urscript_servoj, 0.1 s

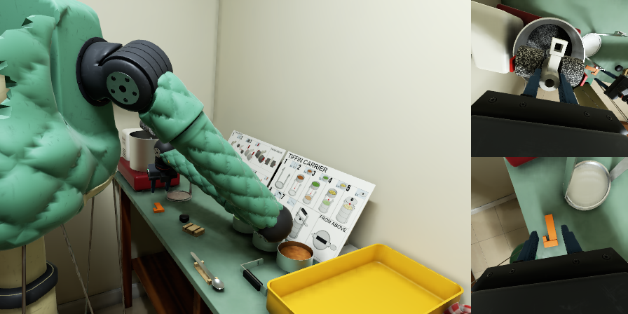R joints 24 39 -54 131 -147 84 26, 549 -63 929, 32 28 -91, 66 -75 0, 46. L joints 81 37 -79 100 -96 97 20, 799 113 1177, 0 -1 -100, -67 -74 1, 34. Torso joints 849. Base. Camera -617 -657 1442, 93 23 -27, 26 -96 7
servoj([0.4142, 0.6867, -0.9461, 2.2812, -2.5735, 1.4645, 0.4501]) # right
rq_move(148) # right
servoj([1.4132, 0.6395, -1.3703, 1.7444, -1.6822, 1.6850, 0.3477]) # left
rq_move(177) # left
set_torso([0.849])
set_base([0.000, 0.000, 0.0000])

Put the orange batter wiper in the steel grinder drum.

servoj([1.4161, 0.6400, -1.3682, 1.7455, -1.6794, 1.6878, 0.3481]) # left
rq_move(200) # left
